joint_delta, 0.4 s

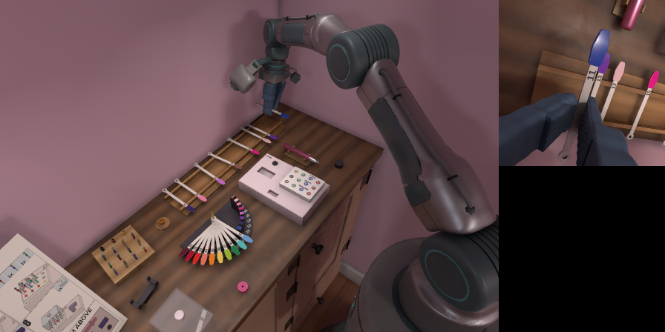R joints 26 58 53 12 75 -32, 691 -266 90, 0 22 -97, -4 97 22, 8. Torso joints 217. Camera 112 413 768, 49 -48 -73, -74 -67 -6

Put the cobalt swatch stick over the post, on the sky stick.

R457347738520430482499
